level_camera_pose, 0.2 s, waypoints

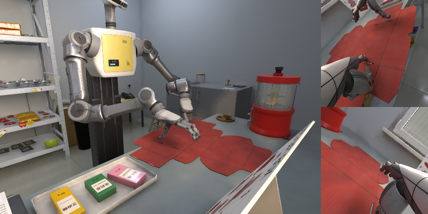R 76 333 703, 19 97 -14, 80 -24 -55, 104, tips 6 -39 115, 25 142 112, 7 143 112, -12 143 108. L 137 366 1014, -4 99 14, -22 -14 97, 0, tips 29 -91 94, 28 -155 104, 5 -44 70, -11 -41 63. Base. Camera 1165, 0 25 97, 100 0 0
R519583426519597486580476445104t500500500i500500500m500500500r500500500 L534591503496599514478486597000t500500500i500500500m500500500r500500500 B500500500

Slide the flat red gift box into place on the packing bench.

R515583414520597486580476445104i500500501 L534592504496598517477483596000t499501501i505507507m500501501
